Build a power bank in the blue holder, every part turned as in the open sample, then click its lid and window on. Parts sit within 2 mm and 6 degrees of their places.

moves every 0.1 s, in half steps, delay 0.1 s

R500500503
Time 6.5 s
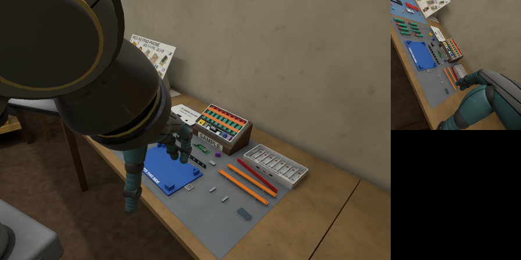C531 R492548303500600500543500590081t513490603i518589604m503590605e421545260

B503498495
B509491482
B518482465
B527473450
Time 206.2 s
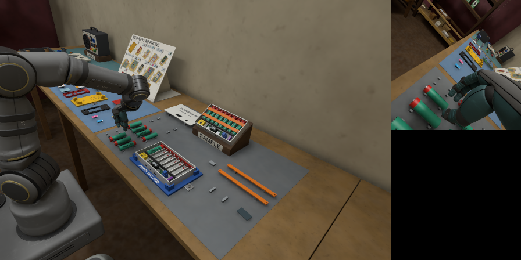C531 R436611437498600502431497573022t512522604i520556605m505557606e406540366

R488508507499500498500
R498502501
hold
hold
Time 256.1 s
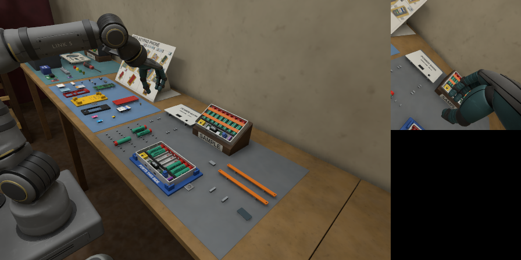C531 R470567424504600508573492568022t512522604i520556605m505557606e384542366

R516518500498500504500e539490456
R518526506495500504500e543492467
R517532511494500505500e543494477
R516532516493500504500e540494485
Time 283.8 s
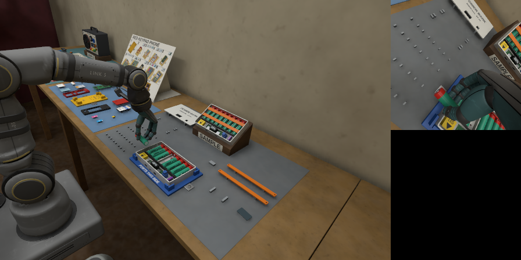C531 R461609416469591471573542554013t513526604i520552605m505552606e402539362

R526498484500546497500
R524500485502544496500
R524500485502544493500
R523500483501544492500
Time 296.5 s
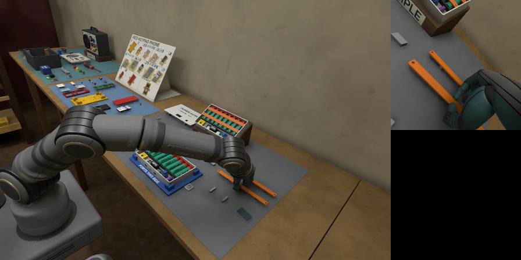C531 R542625378500600500573500569003t515527590i515547591m505537560e450562347

hold
Rm500500497
R500496500
R500494500
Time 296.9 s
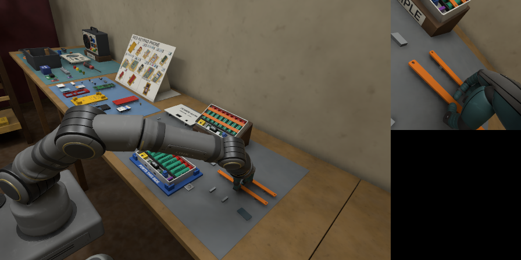C531 R542625378500600500573500569003t515527590i515547592m505537556e450562347

R500488500
R500482500
R501476502
R497474503
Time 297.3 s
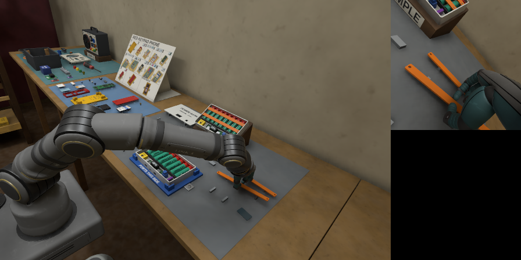C531 R542622378500600500573500569003t515527590i515547592m505537555e449561347

R484472509
R465470517501502502500
R439470530
R419474540501502502500
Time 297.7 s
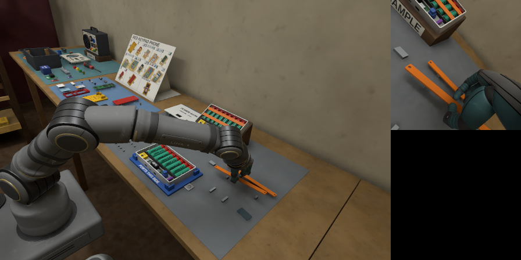C531 R539618380500600501573500568003t515527590i515547592m505537555e446558347

R404478547501502502500
R398484550503504503500
R394486551
R394490551501504504500
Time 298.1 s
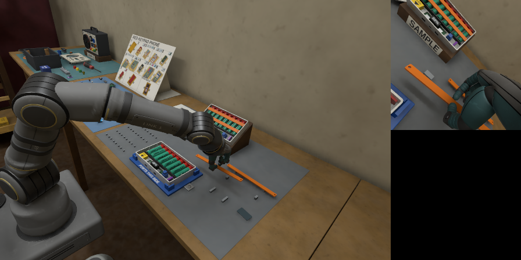C531 R522614388499600502574499567003t515527590i515547592m505537555e433548351

R392492552501504504500
R395494552
R398498550503502503500
R405504546503502503500
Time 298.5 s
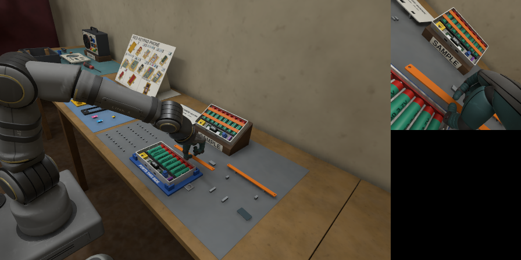C531 R503612398498600502576500565003t515527590i515547592m505537555e416541358

R422512537503502503500
R441516529503502503500
R466512516
hold
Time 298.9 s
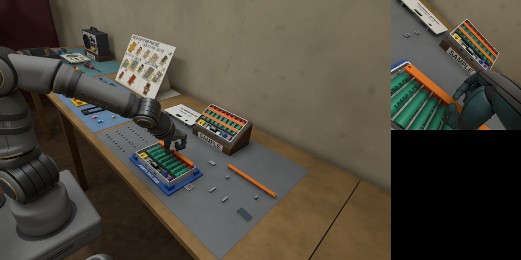C531 R489615404497600504577500564003t515527590i515547592m505537555e402540366

hold
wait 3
R503500500
hold
hold
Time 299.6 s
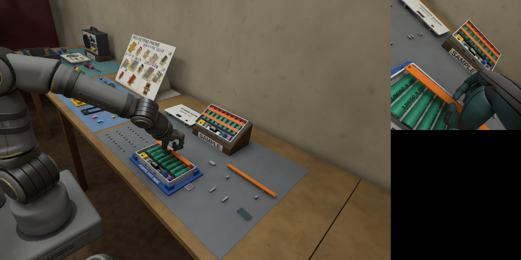C531 R488615404497600504577500564003t515527590i515547592m505537555e401540366

hold
R501510502501498502500t501504499m500501499
R501518502501496502500
R502520499501496502500
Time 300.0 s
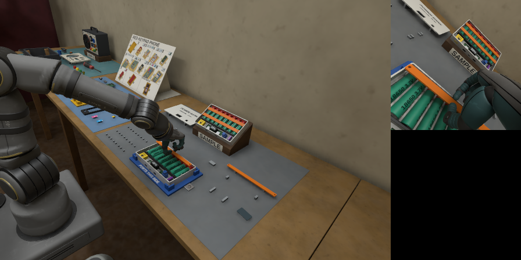C531 R488616404496600505576500564003t515527590i515547592m505537555e401540366

R502514499
R500506500
R500504503
hold
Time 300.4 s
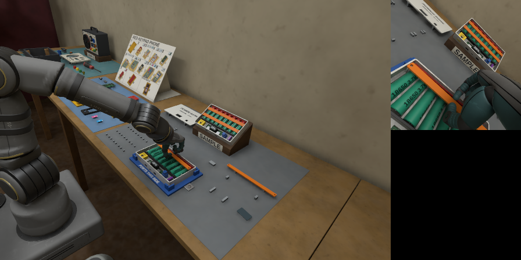C531 R488618404496600505576500565003t515527590i515547592m505538554e403539365

R500502503
R500502500501500502500
R500504500503500503500
R502506499504500505500
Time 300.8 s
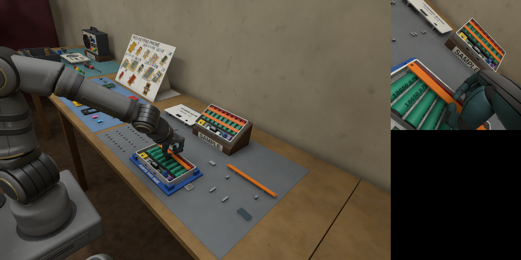C531 R488619405495600505576500565003t515527590i515547592m505538554e403539365

R503506500504500505500
R503506500
hold
hold
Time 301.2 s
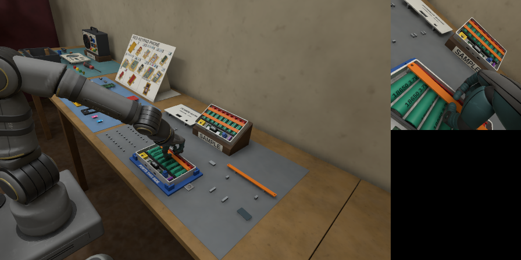C531 R488619405493599507576500566003t515527590i515547591m505538554e405539364

hold
hold
hold
R500496500i500499500
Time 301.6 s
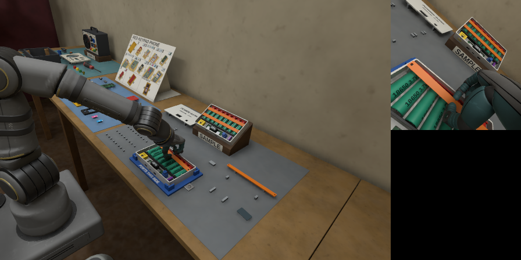C531 R488619405493599507576500566002t515527590i516546590m505538554e405539364

R500490500
R503488500497500497500
R504488499496500495500t501505498i500498500
R503486500496500495500
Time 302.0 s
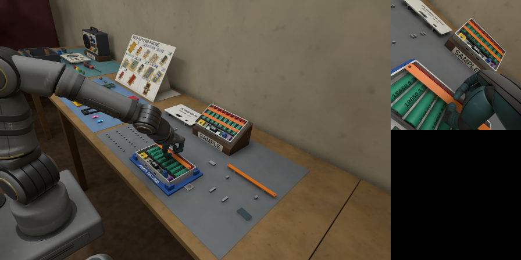C531 R488618405494600506576500565002t515527591i516546591m505538554e404539365

R502482499
hold
R502492499
hold
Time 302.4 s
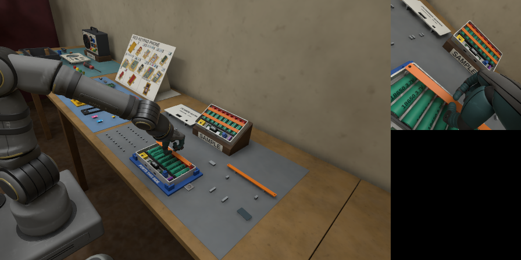C531 R488615404496600505576500565002t515527591i516546591m505538554e402540366

hold
hold
R500510500
R500518500
R500518500
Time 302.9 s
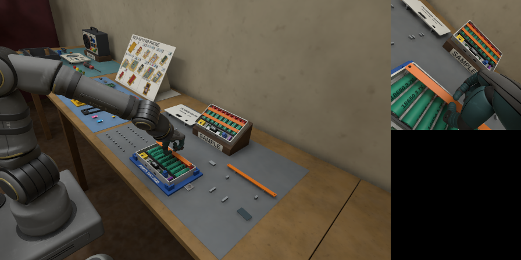C531 R488617404496600505576500565002t515527591i516546591m505538554e403539365

R503512500
R500506500
R498504501
hold
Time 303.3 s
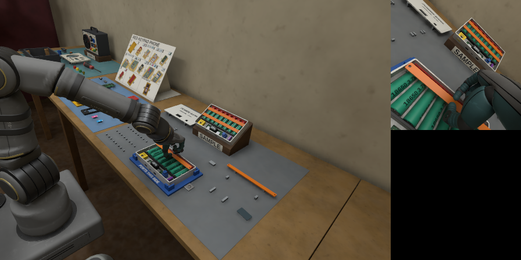C531 R488618404496600505576500565002t515527591i516546591m505538554e404539365

R500502503
R501504502501500502500
R500506500503500503500
R502506499504500505500
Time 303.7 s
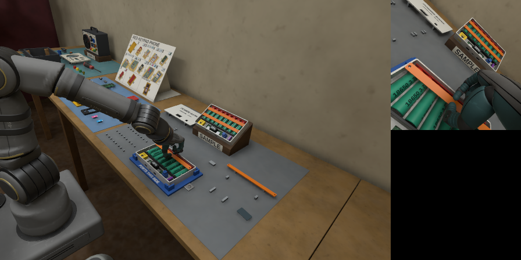C531 R488619405495600506576500565002t515527591i516546591m505538554e404539365

R502506499504500505500
hold
R503502500501500502500
hold
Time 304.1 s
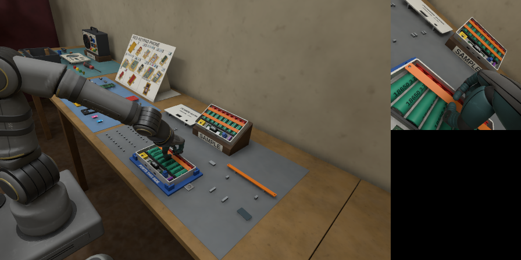C531 R488619405493599508576500565002t515527591i516546591m505538554e405539364

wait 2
Rt500504498
Rt500501499i500499500
Rt500499500i500501500
Rt500498500i500502500
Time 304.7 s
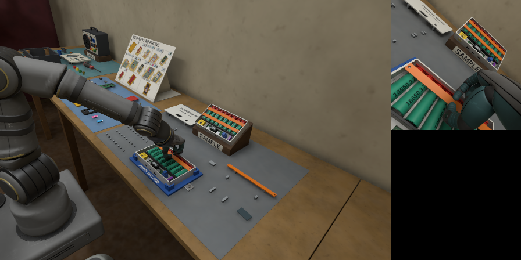C531 R488619405493599508576500566002t515527591i516546591m505538554e405539364

Rt500498500i499503500
Rt500497500i499504500
Rt500497500i499505500
Rt500499500i499505501
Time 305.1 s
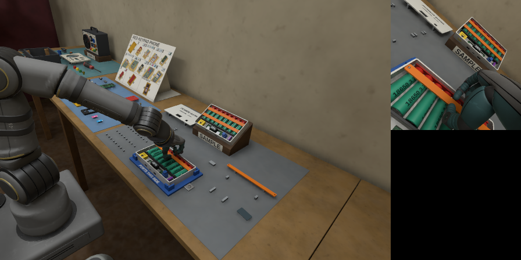C531 R488620405493599508576500566006t515525591i515548591m505538554e405539364

Ri499505501
R500498500
R500492500
R500486500
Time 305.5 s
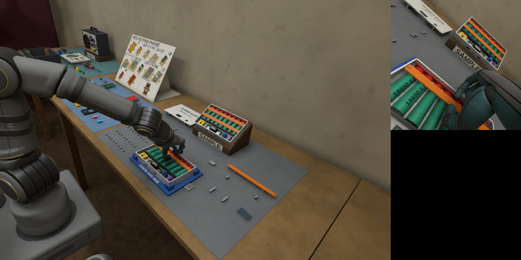C531 R488619405493599508576500566009t515524591i515552591m505538554e405539364

R507478499i500502501m500500501
R526474494i500501500m500499504
R551474486499500498500m500499506
R580478477497498497500t500501500i500499500m500499506
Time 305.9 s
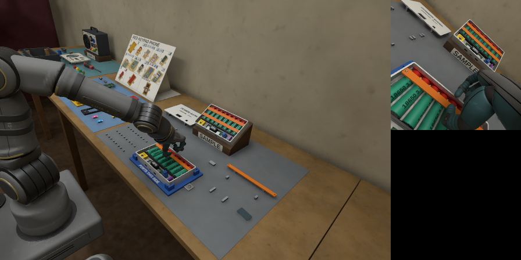C531 R489616404493599508576500566010t515524591i515555592m505537555e405539364

R600484470m500500504
R615488466496498495500t499501500e604524444
R621494466496498495500m500500501e607534447
R622496465495498494500m500500501
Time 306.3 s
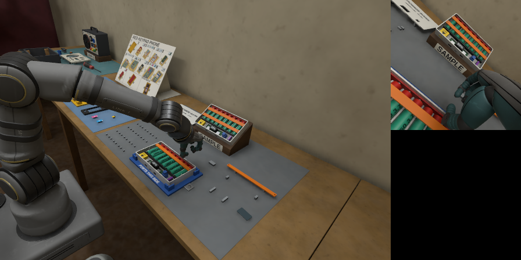C531 R505613400494600506575500566008t515525591i515554592m505537561e419541357

R621500466
R621504466495498494500
R621506466495498494500
R618510466495498494500
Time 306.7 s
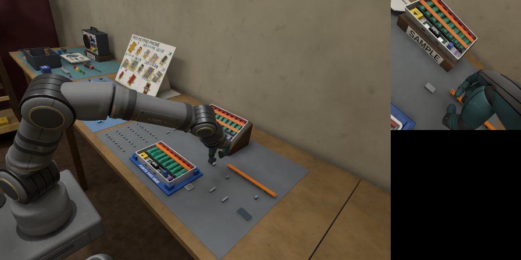C531 R526612393496600504574500567008t514525591i515554592m505536562e437550351

R609512471496498495500
R590518476496498495500
R565520484
R536514490
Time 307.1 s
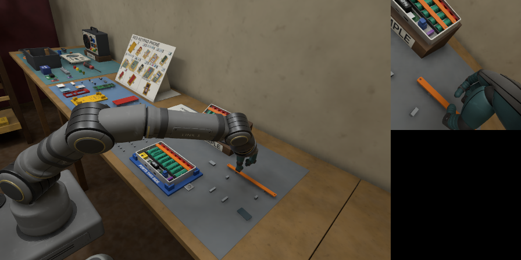C531 R546615387499600501573501568008t514525591i515554592m505536562e453564352

hold
R504500499
hold
hold
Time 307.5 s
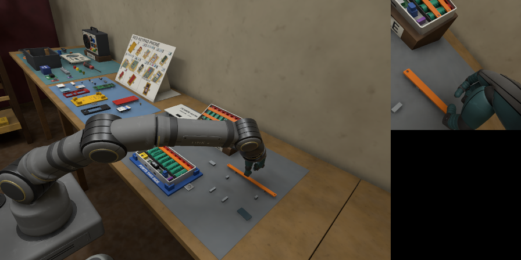C531 R551617386500600500573500568008t514525591i515554592m505536562e457569353

R500510503t500497500i500503500
R498520501
R498528501
R500528500
